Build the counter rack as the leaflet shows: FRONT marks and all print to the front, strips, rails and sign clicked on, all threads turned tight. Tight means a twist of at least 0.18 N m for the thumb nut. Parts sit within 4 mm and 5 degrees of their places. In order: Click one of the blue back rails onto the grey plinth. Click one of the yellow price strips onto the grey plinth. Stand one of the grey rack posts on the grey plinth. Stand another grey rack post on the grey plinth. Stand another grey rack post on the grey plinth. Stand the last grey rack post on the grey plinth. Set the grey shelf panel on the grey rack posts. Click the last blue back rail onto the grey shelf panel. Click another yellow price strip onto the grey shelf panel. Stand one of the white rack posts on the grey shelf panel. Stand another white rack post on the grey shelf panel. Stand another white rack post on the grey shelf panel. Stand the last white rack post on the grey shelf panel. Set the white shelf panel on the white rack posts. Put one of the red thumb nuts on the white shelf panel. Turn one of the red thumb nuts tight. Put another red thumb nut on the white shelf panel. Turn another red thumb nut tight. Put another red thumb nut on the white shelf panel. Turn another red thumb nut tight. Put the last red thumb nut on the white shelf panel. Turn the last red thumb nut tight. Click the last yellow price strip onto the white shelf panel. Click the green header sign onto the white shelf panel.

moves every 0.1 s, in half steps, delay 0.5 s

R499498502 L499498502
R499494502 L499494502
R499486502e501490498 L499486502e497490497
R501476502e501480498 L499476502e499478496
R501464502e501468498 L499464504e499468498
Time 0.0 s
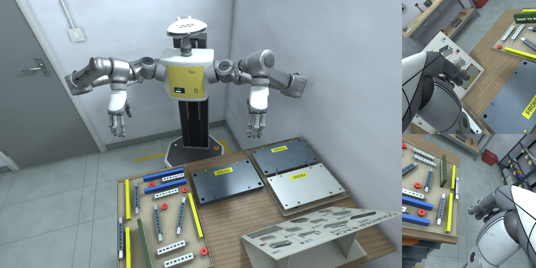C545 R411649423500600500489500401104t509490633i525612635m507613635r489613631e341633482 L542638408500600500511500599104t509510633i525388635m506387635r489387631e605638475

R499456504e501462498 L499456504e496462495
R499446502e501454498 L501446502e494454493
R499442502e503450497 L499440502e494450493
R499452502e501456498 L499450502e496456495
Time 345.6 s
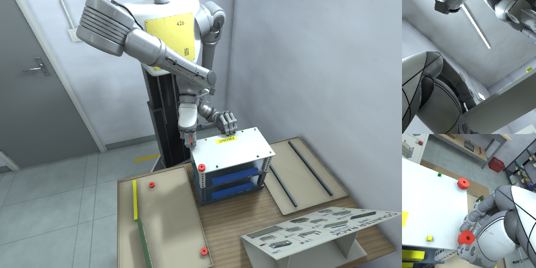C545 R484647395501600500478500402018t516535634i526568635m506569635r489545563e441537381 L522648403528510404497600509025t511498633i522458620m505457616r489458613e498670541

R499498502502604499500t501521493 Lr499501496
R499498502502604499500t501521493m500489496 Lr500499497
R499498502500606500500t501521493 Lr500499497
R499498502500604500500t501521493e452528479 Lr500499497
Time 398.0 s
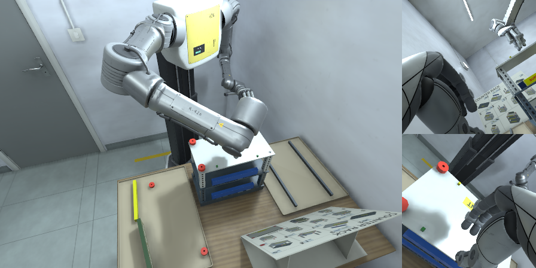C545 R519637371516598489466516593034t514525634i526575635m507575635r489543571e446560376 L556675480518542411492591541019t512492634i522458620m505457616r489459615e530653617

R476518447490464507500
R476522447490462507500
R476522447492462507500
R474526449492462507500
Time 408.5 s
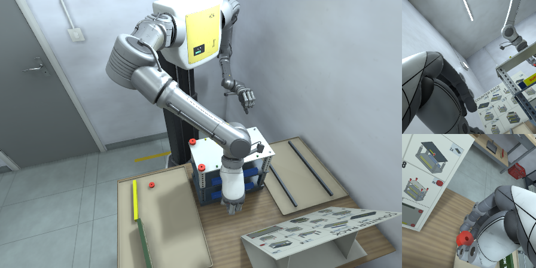C545 R517658336491599512500512401018t516533634i526568635m507566635r489547560e452555376 L556675480518542411492591541019t512492634i522458620m505457616r489459615e530653617

R542470600500462494500t499517495
R540476605500462492500t499517495
R538480608500464492500t499517495e525484505
R534486607498466492500t499517495
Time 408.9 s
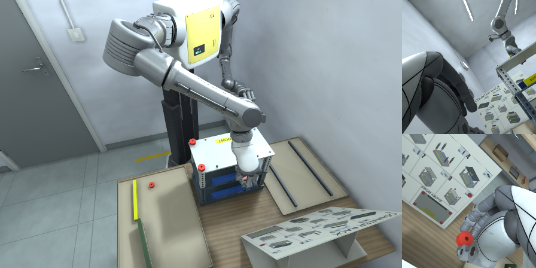C545 R529646356488599511532514406018t516533634i526568635m507566635r489547560e452547378 L556675480518542411492591541019t512492634i522458620m505457616r489459615e530653617

R532492609498468492500t499517495
R530498608497468490500t499517495
R526502601495472491500t499517495
R519508586496476493500t499517495
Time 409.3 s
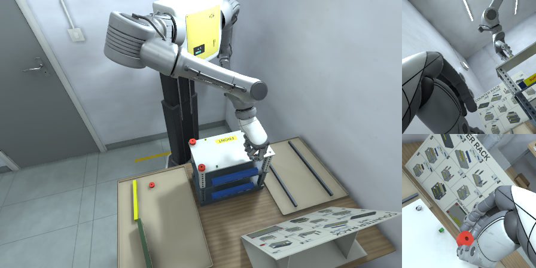C545 R538640376490599507557512419018t516533634i526568635m507566635r489547560e454544379 L556675480518542411492591541019t512492634i522458620m505457616r489459615e530653617

R514512567498482494500t498517495
R509516545498488494500t498517495e530512502
R504520526499492496500t498517495e523512501
R500516513t498517495
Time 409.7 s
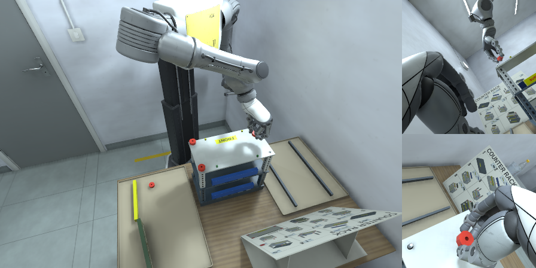C545 R546638398495600503575506435018t516533634i526568635m507566635r489547560e461542380 L556675480518542411492591541019t512492634i522458620m505457616r489459615e530653617

Rt498517495
Rt498517495
Rt498517495
Rt498517495
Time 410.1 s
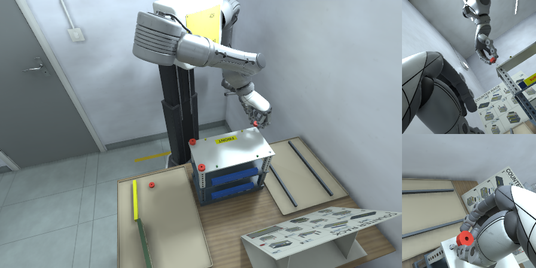C545 R549641412499600500584501446018t516533634i526568635m507566635r489547560e469544381 L556675480518542411492591541019t512492634i522458620m505457616r489459615e530653617

Rt498517495
Rt498517495
R498500499t498517495
Rt498517495
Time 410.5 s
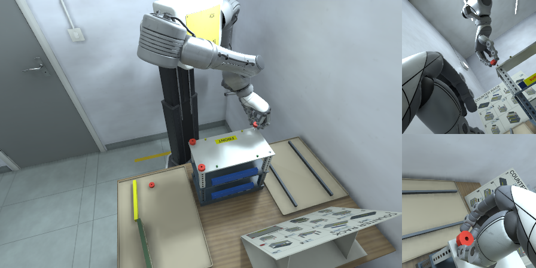C545 R550643414500600500585500447018t516533634i526568635m507566635r489547560e471546380 L556675480518542411492591541019t512492634i522458620m505457616r489459615e530653617

Rt498517495
Rt497517495
Rt497517495
R499500502t497517495
Rt497517495e513480509
Rt497517495e527456519
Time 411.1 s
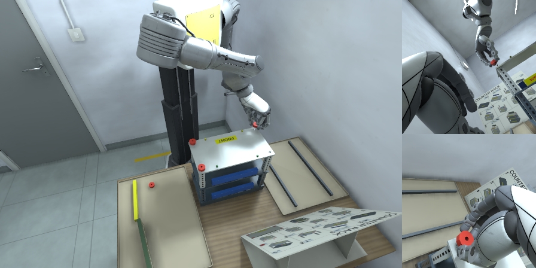C545 R549643413500600500585500447018t516533634i526568635m507566635r489547560e471546380 L556675480518542411492591541019t512492634i522458620m505457616r489459615e530653617

Rt497517495e535446525
Rt497517495e535448527
Rt497517495e527464521
Rt497517495
Rt497517495
Rt497517495
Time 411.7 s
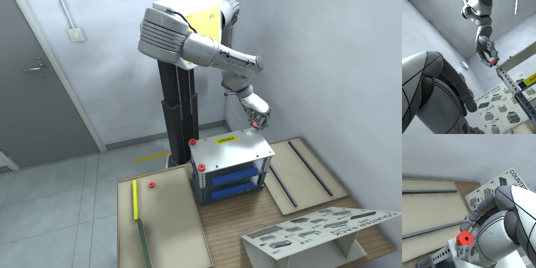C545 R549644413500600500585500447018t516533634i526568635m507566635r489547560e473542382 L556675480518542411492591541019t512492634i522458620m505457616r489459615e530653617

Rt497517495m500494498
Rt497517495
R496500501t496517495
R494502500t496517494i499491497
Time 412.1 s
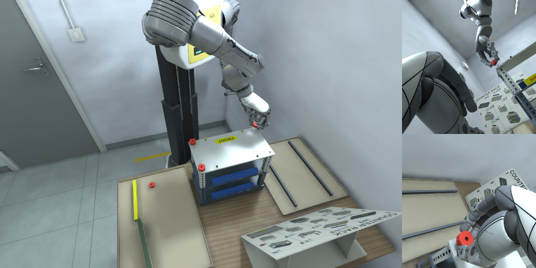C545 R550643413500600500585500447018t516533634i526568635m507566635r489547560e478534386 L556675480518542411492591541019t512492634i522458620m505457616r489459615e530653617

R494504500t496517494
R496504499t496517494
R498506501t496516495m499493497
R498508501t496516495
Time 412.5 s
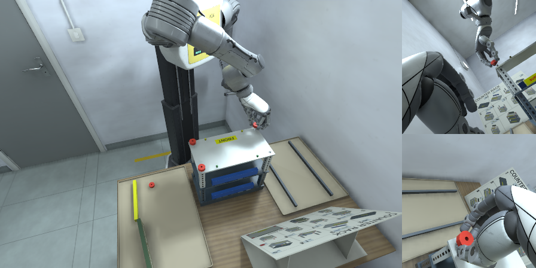C545 R549644413500600500585500447018t516533634i526568635m507566635r489547560e478534386 L556675480518542411492591541019t512492634i522458620m505457616r489459615e530653617

R499510502t496516495m500493497
R499508502t496516495
R499504502t496516495
R499498502t496516495
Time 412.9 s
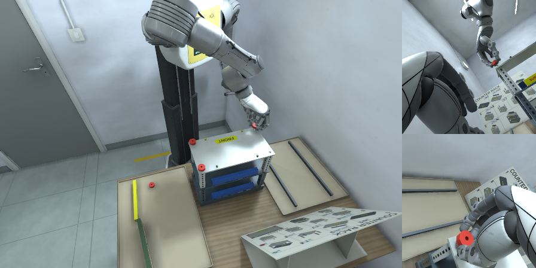C545 R549645413500600500585500447018t516534634i526568635m507567635r489547560e478535386 L556675480518542411492591541019t512492634i522458620m505457616r489459615e530653617

Rt496517495
Rt496517495
Rt496517495
Rt496517495
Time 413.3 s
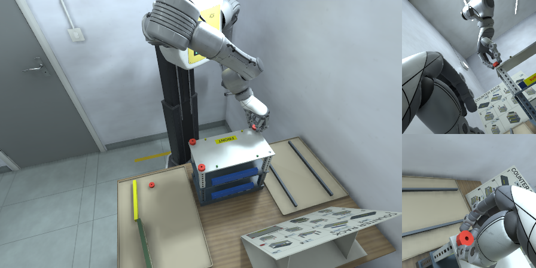C545 R549647413500600500585500447018t516534634i526568635m507566635r489547560e479537385 L556675480518542411492591541019t512492634i522458620m505457616r489459615e530653617

Rt496517495
Rt496518494i498490497
R496500501499510498500t496519494m500493497
R496500501499522498500t496519494i498489497
R497500503500552500500t496519493
R497500503500586500500t496519494e570526517
R497500505500604500500t496519494
R500500506500610500500t496519494
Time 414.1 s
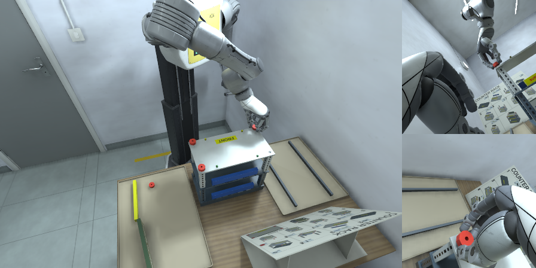C545 R549646413500600500584500446018t516533634i526568635m507566635r489547560e479537385 L556675480518542411492591541019t512492634i522458620m505457616r489459615e530653617

R500500506501610502500t496519494e578538531
R497500505499610502500t496519494
R497500505499610502500t496519494
R499500504500610500500t496519494
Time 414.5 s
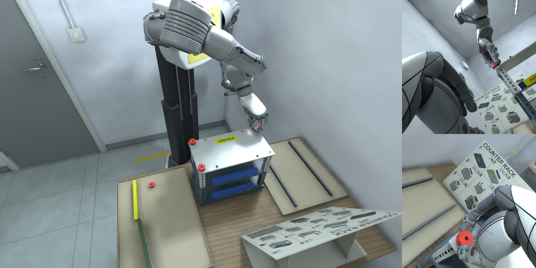C545 R548646413501600500552500415017t516534634i527568635m507566635r489547560e486540387 L556675480518542411492591541019t512492634i522458620m505457616r489459615e530653617

R499500502500608500500t496519494
R499500502500610500500t496519494
R501500502502610499500t496519494
R500500500502608499500t496519494
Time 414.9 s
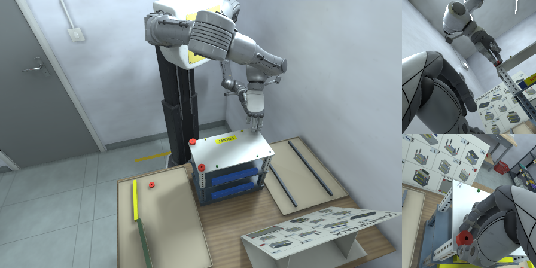C545 R549646414501600500476500403017t516534634i527568635m507566635r489547560e501548392 L556675480518542411492591541019t512492634i522458620m505457616r489459615e530653617

R500500500502608499500t496519494
R500500500500608500500t496519494e473536481
R499500498500610500500t496519494
R499500498501610498500t496519494
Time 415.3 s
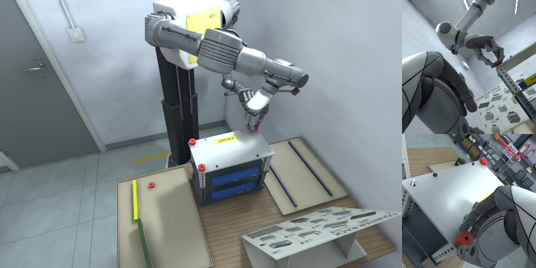C545 R549647414500600499419499441017t516534634i527568635m507566635r489547560e506558393 L556675480518542411492591541019t512492634i522458620m505457616r489459615e530653617

R499500498501608498500t496519494
R498500499501608498500t496519494
R498500499501608498500t496519494
R498500499499610498500t496519494e408504465
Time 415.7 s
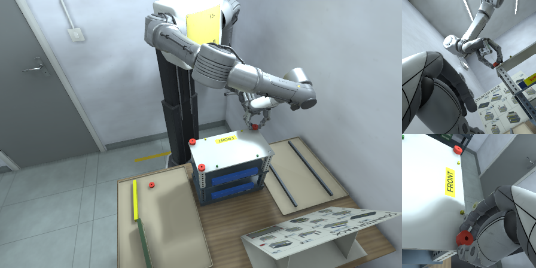C545 R549647414499600499403499525017t516534634i527568635m507566635r489547560e502567390 L556675480518542411492591541019t512492634i522458620m505457616r489459615e530653617

R498500499499610498500t496519494 Le501500498
R498500499501608498500t496519494m499493498
R498500499501608498500t496519494
R496500499499610498500t496520494
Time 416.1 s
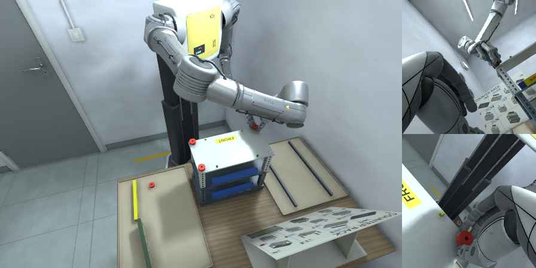C545 R550647414499600500450500586017t516534634i527568635m507566635r489547560e489572383 L556675480518542411492591541019t512492634i522458620m505457616r489459615e530653617

R496500499499608496500t496520494
R496500501499604496500t496519493
R497498503501572496500t496519493
R499498502t496519493
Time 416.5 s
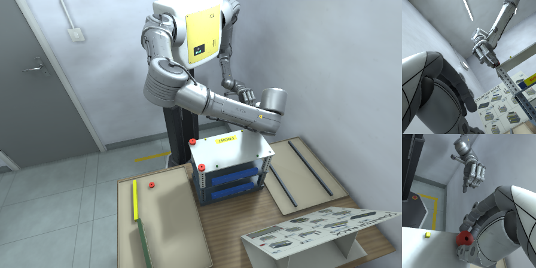C545 R550647413498600500526500597017t516533634i527568635m507566635r489547560e470571377 L556675480518542411492591541019t512492634i522458620m505457616r489459615e530653617

Rt496519494m500493497
Rt496519494
Rt496516495i498491497m500494498
R497498503t498507498i499496499m500498499
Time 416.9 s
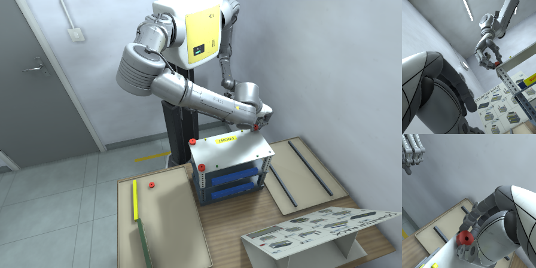C545 R549647413499600501585500552017t516534634i527568635m507566635r489547560e456561376 L556675480518542411492591541019t512492634i522458620m505457616r489459615e530653617

R497496505498496501500t500499500i500501500m499500500
R497496505498482501500m500501500
R499496502500464500500i500501500
R499496502500434500500t500500499m500501500
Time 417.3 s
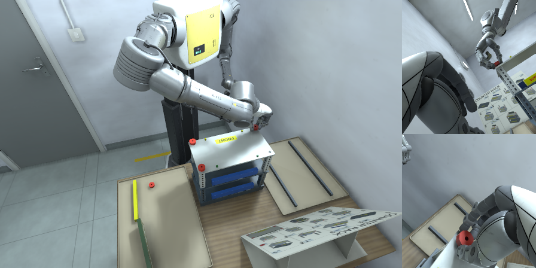C545 R549647413500600501588499547017t516533634i527568635m507566635r489547560e456557376 L556675479518542411492591541019t512492634i522458620m505457616r489459615e530653617

R499496502500406500500t500498500i500502500m500502500
R501496504500392500500t499494500i500505500m500508500r500499502
R503496503500388500500i499505499m500510499r500499505
R502496506500386500500t499497500i499503500m500506500r500499506
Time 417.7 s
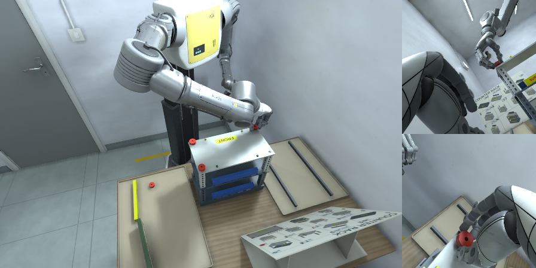C545 R549646413500600500584500555021t515531634i527570636m507567635r489547560e456558376 L556675480518542411492591541019t512492634i522458620m505457616r489459615e530653617

R502496506499386502500m500501500r500499506
R499496504497388503500r500499505e610492534
R499498502496388501500r500498504
R499498502496388501500r500499503
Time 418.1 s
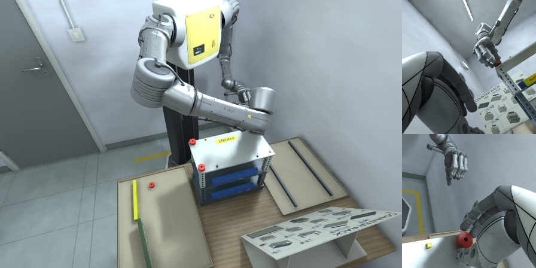C545 R549646413500600500531499595029t515528634i527573636m507572636r489546562e462570376 L556675479518542411492591541019t512492634i522458620m505457616r489459615e530653617

R499498502496386501500
R499498502496386501500
R499498502496386501500e561462536
R498498501496388501500e553438537
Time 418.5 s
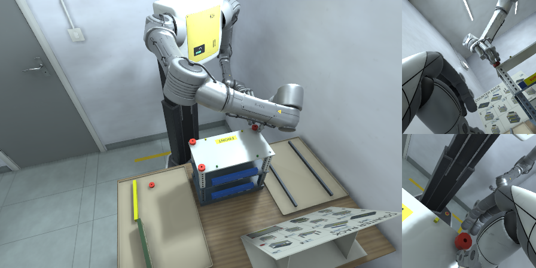C545 R549645413500600501452499588033t515526634i526575636m507576635r489544569e483573380 L556675480518542411492591541019t512492634i522458620m505457616r489459615e530653617

R496498501496388499500
R496500501498386499500e524442524
R496498499498386499500
R495498497498388501500
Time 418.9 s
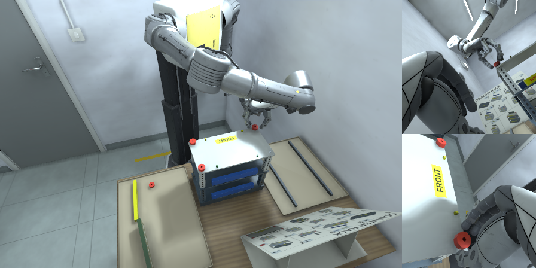C545 R549646414500600501403500525033t515526634i526575636m507576635r489544571e499569388 L556675480518542411492591541019t512492634i522458620m505457616r489459615e530653617

R498500499498388501500
R496502499499388498500
R496500499499388498500e454468480
R496500499499390498500
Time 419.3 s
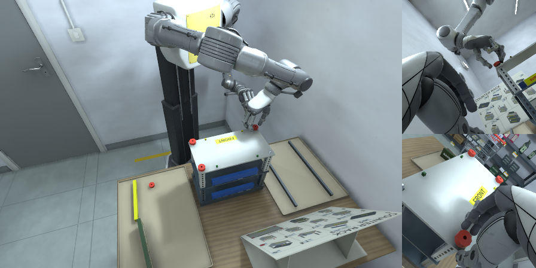C545 R549646414500600500416500446033t515526634i526575636m507576635r489544571e506557393 L556675480518542411492591541019t512492634i522458620m505457616r489459615e530653617

R496500499500390500500
R496500499500388500500
R498500499499392498500e412470470
R496498499501426498500
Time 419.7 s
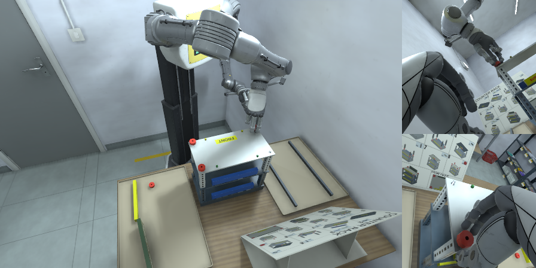C545 R549646414500600500482500402033t515526634i526575636m507576635r489544571e503548393 L556675480518542411492591541019t512492634i522458620m505457616r489459615e530653617

R496498501501468498500
hold
hold
Ri500498500m500499500
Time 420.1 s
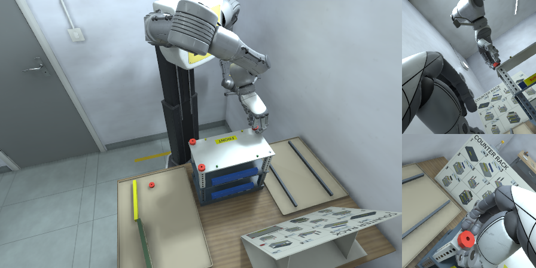C545 R549647414499600499559500419033t515526634i526575636m507575635r489544571e489542388 L556675480518542411492591541019t512492634i522458620m505457616r489459615e530653617

R498498501t501504500i500495500m500496500
Ri500494500m500495500
R498498501t501504500i500494500m500495500
Rt501503500m500495500
